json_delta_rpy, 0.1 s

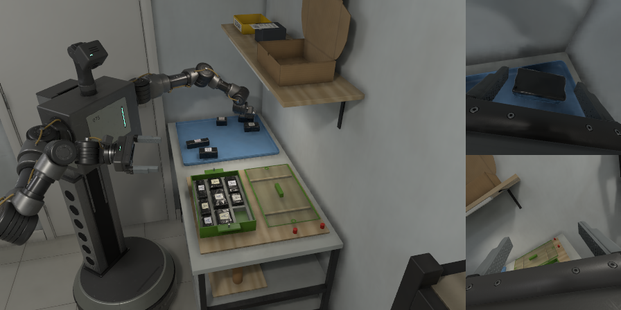R 536 -200 1286, 84 53 -7, 50 -82 -27, 110. L 316 893 894, -21 79 -57, 97 25 0, 110. Base. Camera 1208 -946 1919, -40 74 -55, 88 47 0

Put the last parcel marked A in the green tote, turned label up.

{"left": {"position": {"x": 0.1, "y": 1.6, "z": -3.8}, "grip": 0.99}}
